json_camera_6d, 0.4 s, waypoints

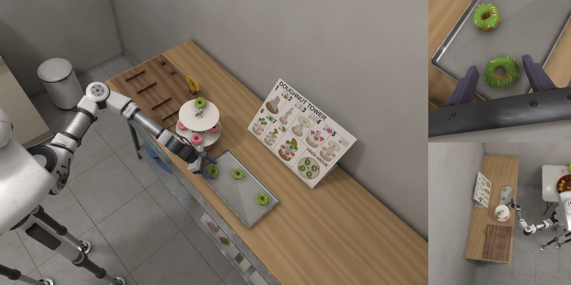R -5 121 1363, 68 49 55, -16 83 -54, 68. Base. Camera 1247, 6 -54 -84
{"arm": {"position": [-0.005, 0.121, 1.363], "rotation": [0.719, -0.277, -0.637, -0.161, 0.826, -0.541], "gripper": 0.068}, "base": [0.000, 0.000, 0.000]}

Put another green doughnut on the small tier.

{"arm": {"position": [-0.004, 0.128, 1.377], "rotation": [0.718, -0.278, -0.638, -0.161, 0.826, -0.540], "gripper": 0.046}, "base": [0.000, 0.000, 0.000]}
